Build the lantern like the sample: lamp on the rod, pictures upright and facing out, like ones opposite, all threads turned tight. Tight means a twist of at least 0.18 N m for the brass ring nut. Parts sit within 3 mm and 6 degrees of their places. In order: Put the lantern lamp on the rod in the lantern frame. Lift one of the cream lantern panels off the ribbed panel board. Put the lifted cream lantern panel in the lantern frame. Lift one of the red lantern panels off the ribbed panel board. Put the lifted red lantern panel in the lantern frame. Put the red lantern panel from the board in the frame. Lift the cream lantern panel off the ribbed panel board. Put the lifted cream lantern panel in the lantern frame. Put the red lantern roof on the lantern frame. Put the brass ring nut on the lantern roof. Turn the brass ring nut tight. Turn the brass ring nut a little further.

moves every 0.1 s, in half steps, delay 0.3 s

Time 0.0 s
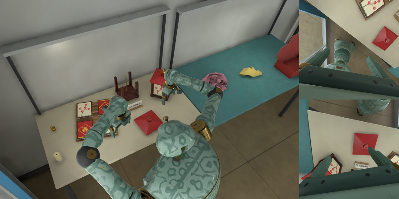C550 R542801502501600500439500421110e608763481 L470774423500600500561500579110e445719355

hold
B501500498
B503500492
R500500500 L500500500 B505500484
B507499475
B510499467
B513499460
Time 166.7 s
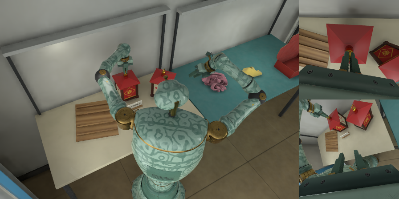C550 R573749503446580524582545535030e656739456 L466801565501600501600499505005e437749498

L497508497497624501500
L497508497497622501500
L496508498497624503500
L496508498499624502500
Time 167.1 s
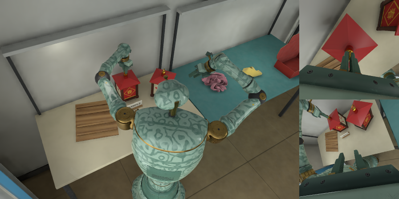C550 R573749503446580524582545535030e656739456 L466801565501600501567500425005e437753498

L496508498499622502500
L496508498499622502500
L496508498499624502500
L496508498499622502500
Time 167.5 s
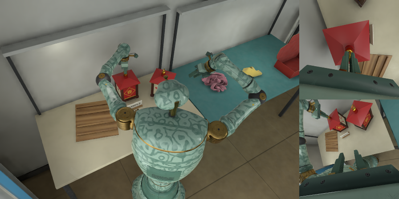C550 R573749503446580525582545535030e656739456 L466801565501600500483501401005e438757499

L496508498499622502500e503514503
L496508498500624500500e498510499
L498508499500624500500
L498508499500624500500
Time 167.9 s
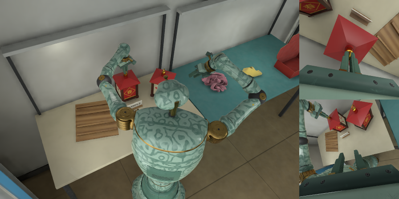C550 R573749503446580525582545535030e656739456 L466801565501600500413501451005e439761499

L498508499500622500500
L498508499500622500500
L498508499500608500500
L498508499500564500500
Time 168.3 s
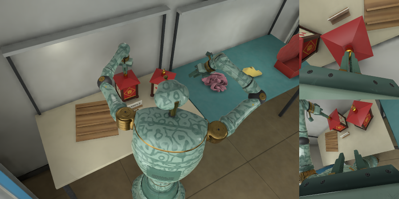C550 R573749503446580525582545535030e656739456 L466801565501600500408501539005e439764499

L498508499500522500500
hold
hold
L498508499500500500537
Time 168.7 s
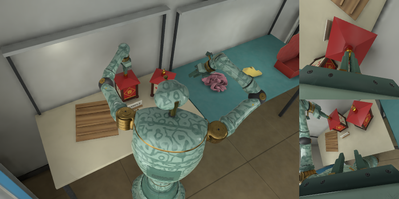C550 R573749503446580525582545535030e656739456 L466801565501600500445500584005e440766500

hold
hold
L500500500500500500500
L501498498500486500500
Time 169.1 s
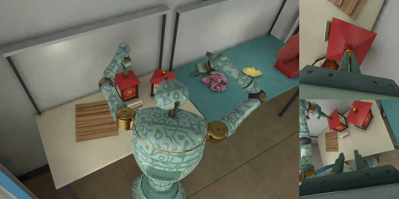C550 R573749503446580525582545535030e656739456 L466801565500600500447500585020e440767500

L501496498500440500500
L501494498500398500500
L500494500502382501500
L500496500502380501500
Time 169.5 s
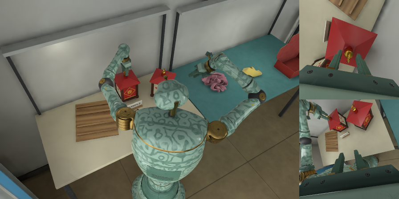C550 R573749503446580524582545535030e656739456 L466802565500600500439500580042e440766500

L501498498500380500500
L501498498500378500500
L498498499502378501500
L498498499500378500500
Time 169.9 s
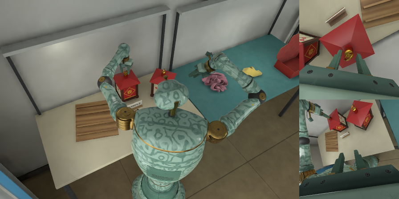C550 R572749503446580524582545535030e656739456 L466801565500600500400500506042e439762499

L501498498500378500500
L501498498500378500500
L501500498500378500500
L500498500502378501500
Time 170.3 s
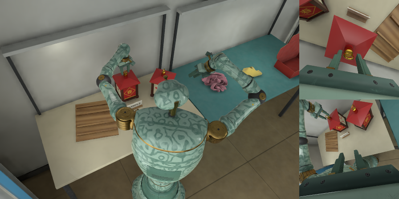C550 R572749503446580524582545535030e656739456 L465801565500600500425500434042e438759499

L500498500501378503500
L501498498500378500500
L501498498500378500500
L498500499500378500500
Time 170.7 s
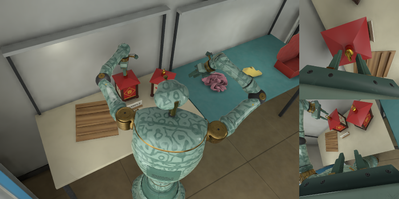C550 R572749503446580524582545535030e656739456 L466801565500600500517500401042e438754498

L500498500500378500500e502476496
L501498498500378500500
L501498498502380501500
L501498498502378501500
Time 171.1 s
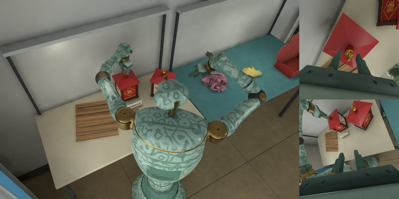C550 R572749503446580524582545535030e656739456 L466801565500600500588500452042e438750498

L501500498500378500500
L500498500500378500500
L500498500502380501500e506474496
L500498500502380501500
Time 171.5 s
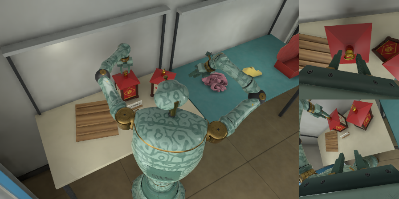C550 R573749503446580524582545535030e656739456 L466801565500600500596500528042e438747498

L501498498501378498500
L501498498501386498500
L498500499500410500500
L498498499500434500500
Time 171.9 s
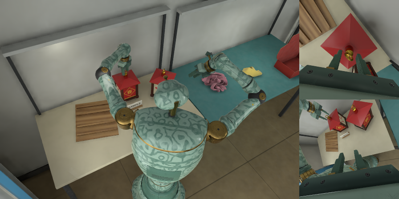C550 R573749503446580524582545535030e656739456 L466801565500600500538500592042e439742498

L501498498502444501500
L503500499500448500500e516470498
L501498498500464500500
L500496500e513480501
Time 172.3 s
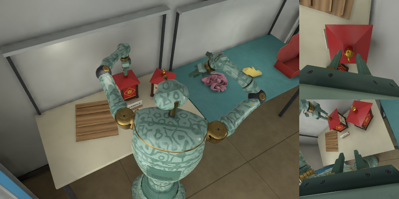C550 R573749503446580524582545535030e656739456 L466801565501600500471501596042e440739497

hold
hold
L498500499500500500500
hold
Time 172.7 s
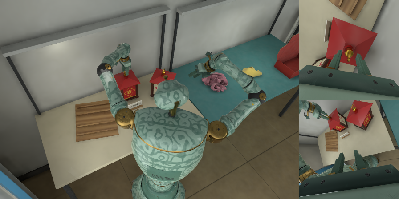C550 R573749503446580524582545535030e656739456 L466801565501600500447500585042e443734497

hold
L498500499
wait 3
L502498496
L503496497500500500460
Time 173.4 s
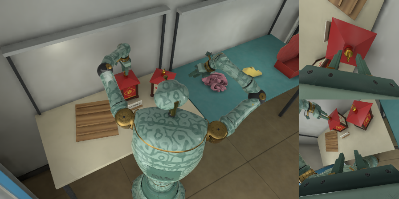C550 R572749503446580524582545535030e656739456 L465802565500600500447500585042e443734497

L503496497500500500460
L501496498500500500476
L501498498
L501498498500508500500
L501500498500546500500e486526503
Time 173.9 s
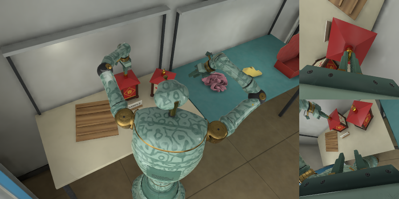C550 R572749503446580524582545535030e656739456 L466801565500600500447500585005e443734497

L501502498500586500500
L499504497500606500500
L499506497498608499500
L499506497498610499500
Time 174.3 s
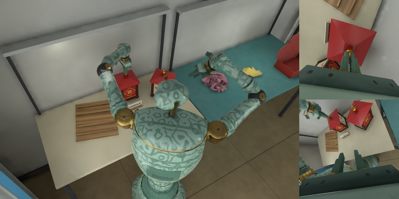C550 R573749503446580524582545535030e656739456 L466801565500600500459500591005e442736497

L499506497498612499500
L499506497498610499500
L499506497498612499500
L499506497498612499500
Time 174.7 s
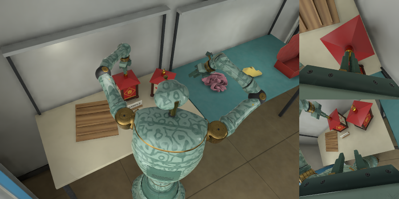C550 R573749503446580524582545535030e656739456 L466801565500600500535500593005e439741497

L499506497498610499500
L499506497497612501500
L499506497497612501500
L499506497497612501500
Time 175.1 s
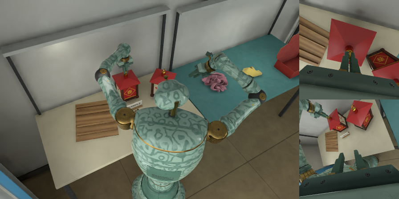C550 R573749503446580524582545535030e656739456 L466801565500600501592499539005e438746498

L497506497497610501500
L497506497497612501500
L497506497497610501500
L497506497497610501500
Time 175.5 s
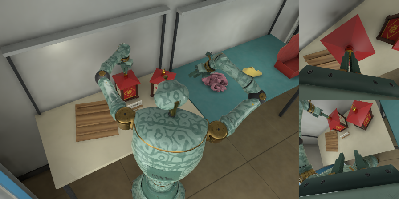C550 R573749503446580524582545535030e656739456 L466801565501600501592500460005e437750498

L497506497497610501500e502512501
L497506497499600502500
L497506497499586502500
L496506498499576502500
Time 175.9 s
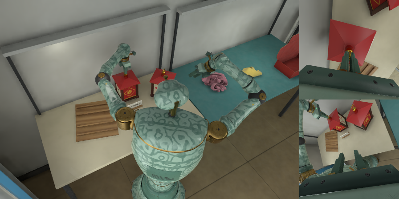C550 R573749503446580524582545535030e656739456 L466801565501600500525500403005e437755498

L496506498499566502500
L496506498499558502500
L498506499499550502500
L498506499499532502500
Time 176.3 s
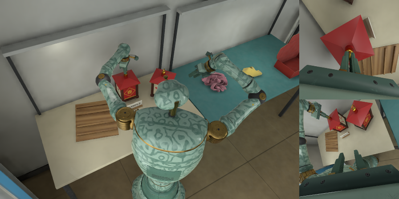C550 R573749503446580524582545535030e656739456 L466801565501600500471501404005e437757498

L501506498
hold
hold
hold
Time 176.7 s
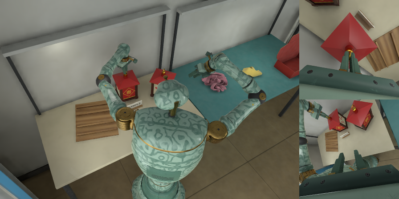C550 R572749503446580524582545535030e656739456 L466801565501600500442501419005e438758499

L501506498499502502537
hold
hold
hold
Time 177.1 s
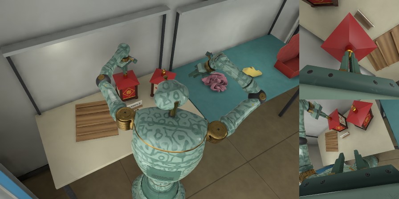C550 R572749503446580524582545535030e656739456 L466801565501600500441501420011e438758499

hold
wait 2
L500490500
L500478500
L501460498
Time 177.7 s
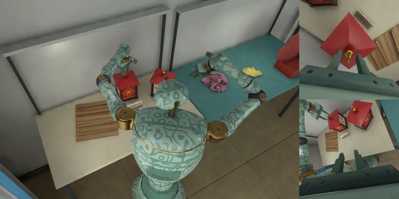C550 R573749503446580524582545535030e656739456 L466802565500600500440500420042e438759499

L502448494
L509442484
L517446468
L529458447
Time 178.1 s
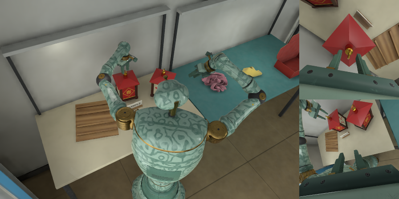C550 R572749503446580524582545535030e656739456 L466796565500600500440500420042e438756499

L536472435
L533484442
L523490460
L510496480
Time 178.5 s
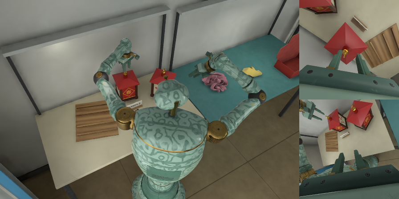C550 R573749503446580524582545535030e656739456 L470786557500600501440500420042e435750497

hold
L501500498
hold
hold
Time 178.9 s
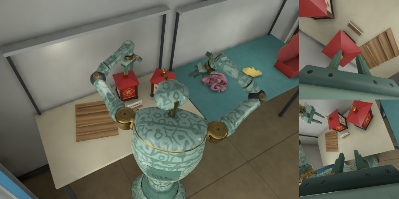C550 R573749503446580524582545535030e656739456 L474785550500600500440500420042e431748494

hold
hold
hold
hold
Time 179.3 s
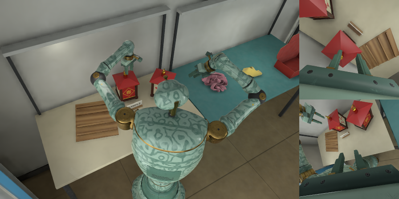C550 R573749503446580524582545535030e656739456 L474785549500600500440500420042e431748494

hold
hold
hold
hold
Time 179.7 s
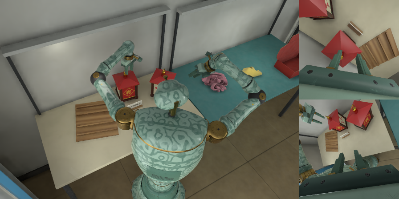C550 R573749503446580524582545535030e656739456 L474785549500600500440500420042e431748494

done
